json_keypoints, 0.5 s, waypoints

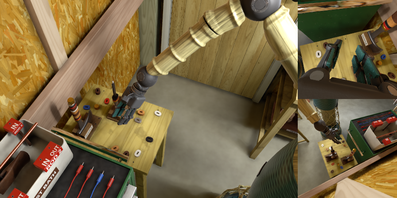R 775 133 179, 16 59 -79, 96 -26 0, 39. Camera 285 525 1215, 36 -43 -82, -76 -65 0
{"arm": {"points": [755.5, 61.7, 273.9, 746.3, 140.5, 179.1, 803.1, 125.0, 179.0]}}

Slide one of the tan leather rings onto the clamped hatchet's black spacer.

{"arm": {"points": [721.5, 152.4, 152.9, 729.8, 231.6, 58.5, 781.9, 204.3, 58.5]}}
